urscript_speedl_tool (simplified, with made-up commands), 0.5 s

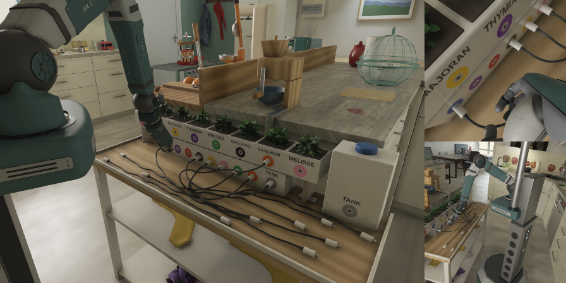R -213 424 993, -38 63 67, 68 68 -25, 13, tips 17 27 106, 17 67 108, 7 43 73. Base. Camera 504, 0 39 92, 100 1 0

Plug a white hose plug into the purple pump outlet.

speedl(in_tool([-0.113, 0.020, -0.086, -0.02, -0.42, -0.98]), a=5)
rq_move(221)
set_thumb([0.000, 0.000, 0.000])
set_index([0.000, 0.000, 0.000])
set_middle([0.000, 0.000, 0.000])
set_base([0.000, 0.000, 0.000])
